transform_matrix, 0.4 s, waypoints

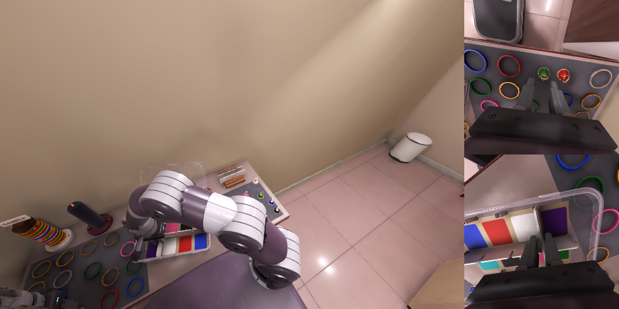R 346 146 899, 0 0 -100, 30 95 0, 17. L 248 430 926, -1 -1 -100, 3 100 -1, 31. Base. Camera 15 -33 1615, 64 -32 -70, -44 -90 0
right matrix: -0.955 0.297 0.005 0.346 0.297 0.955 0.000 0.146 -0.005 0.002 -1.000 0.899; gripper: 0.017
left matrix: -1.000 0.027 -0.008 0.248 0.027 1.000 -0.007 0.430 0.008 -0.007 -1.000 0.926; gripper: 0.031
base: 0.000 0.000 0.000

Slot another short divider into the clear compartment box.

right matrix: -0.955 0.295 0.002 0.351 0.295 0.955 -0.004 0.110 -0.003 -0.003 -1.000 0.959
left matrix: -1.000 0.027 -0.008 0.248 0.027 1.000 -0.006 0.430 0.008 -0.006 -1.000 0.927
base: 0.000 0.000 -0.001
